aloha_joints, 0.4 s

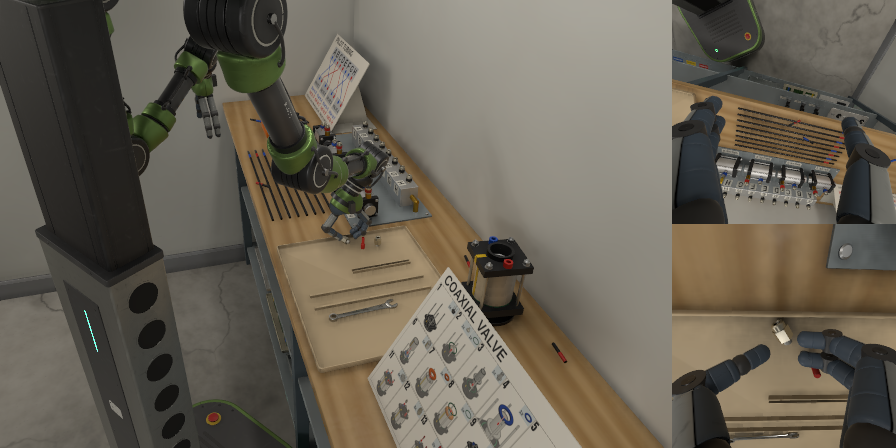R joints -9 21 54 22 -107 39, 503 -119 885, -1 -5 -100, 88 -47 2, 26, tips 0 -22 129, 12 21 130, -12 21 131. L joints 7 -6 131 -34 -99 -135, 414 321 1136, 0 0 -100, 42 91 0, 126, tips 0 75 145, 12 -74 147, -12 -74 147. Torso joints 830. Base. Camera -518 -900 1780, 65 52 -55, 63 -78 1
[0.118, -0.099, 2.279, -0.586, -1.730, -2.355, 1.00, 0.000, 0.075, 0.145, 0.012, -0.074, 0.147, -0.012, -0.074, 0.147, -0.163, 0.369, 0.940, 0.377, -1.875, 0.682, 0.21, 0.000, -0.022, 0.129, 0.012, 0.021, 0.130, -0.012, 0.021, 0.131, 0.830, 0.000, 0.000, 0.000]

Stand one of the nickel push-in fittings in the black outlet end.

[0.118, -0.099, 2.279, -0.586, -1.730, -2.355, 1.00, 0.000, 0.075, 0.145, 0.012, -0.074, 0.147, -0.012, -0.074, 0.147, -0.159, 0.398, 0.836, 0.388, -1.796, 0.684, 0.21, 0.000, -0.023, 0.129, 0.012, 0.021, 0.130, -0.012, 0.021, 0.131, 0.830, 0.000, 0.000, 0.000]
